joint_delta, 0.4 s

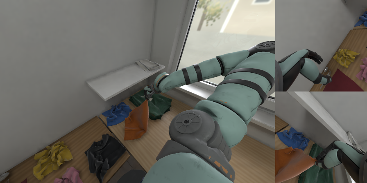R joints 54 125 -72 142 65 -50 92, 330 -427 1138, 3 -1 -100, 95 -31 3, 0, tips 12 29 105, 16 43 105, 3 37 102. L joints 46 83 -35 128 92 -82 70, 438 264 1175, -1 1 -100, -98 20 1, 50, tips 13 -8 104, 18 -71 105, 4 -71 106. Torso joints 392. Base. Head -46 37. Camera 75 -71 1536, 54 -57 -62, -72 -70 1

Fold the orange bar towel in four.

R496471502466514498482501t503520492i501486494m500499500 L523465481471499475501499t500500500i500500500m500500500 B454527499
